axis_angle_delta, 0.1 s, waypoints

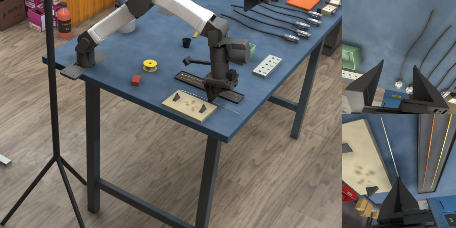R 524 -232 13, 21 -2 -98, 0 100 -2, 0. L 394 295 111, 1 -4 -100, -5 100 -4, 75. Camera 1168 -1636 1061, -39 70 -59, 84 53 7

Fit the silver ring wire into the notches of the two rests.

right position: -0.7 -1.0 4.0; rotation: 0.69 0.64 -0.35 0.1; gripper: 0.0
